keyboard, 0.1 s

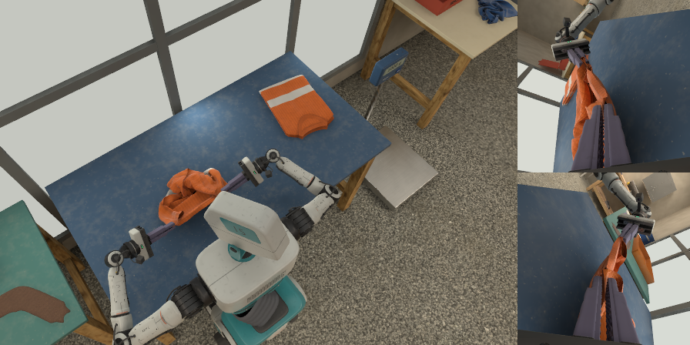R -105 1556 782, -79 27 -54, -51 -78 36, 7. L -319 1559 619, 72 28 63, 22 78 -59, 3. Base. Camera 1684, 2 87 49, 100 -3 0

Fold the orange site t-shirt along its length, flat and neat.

R> d3 f4 s4 i1 q1 j1 L> d3 f4 s4 i1 e1 j1 x2
